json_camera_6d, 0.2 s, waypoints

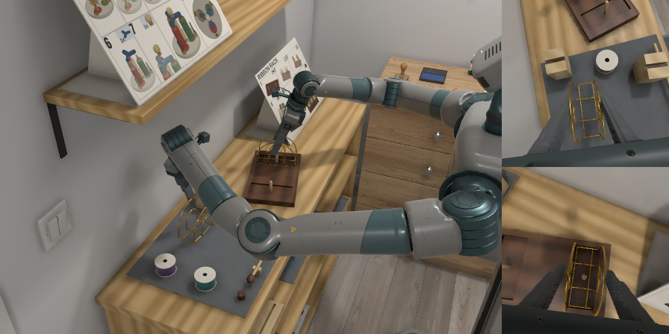R 88 -78 1837, -35 74 58, 16 -56 81, 76. L -147 96 1514, 15 62 77, 87 29 -39, 58. Base. Camera 1894, 0 -82 -57
{"right": {"position": [0.088, -0.078, 1.837], "rotation": [-0.923, -0.375, -0.083, 0.156, -0.562, 0.812], "gripper": 0.076}, "left": {"position": [-0.147, 0.096, 1.514], "rotation": [0.464, -0.734, 0.496, 0.874, 0.287, -0.392], "gripper": 0.058}, "base": [0.000, 0.000, 0.000]}

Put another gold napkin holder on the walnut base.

{"right": {"position": [0.095, -0.106, 1.817], "rotation": [-0.923, -0.375, -0.083, 0.156, -0.563, 0.812], "gripper": 0.076}, "left": {"position": [-0.109, 0.064, 1.532], "rotation": [0.639, -0.647, 0.417, 0.747, 0.391, -0.538], "gripper": 0.048}, "base": [0.000, 0.000, 0.000]}
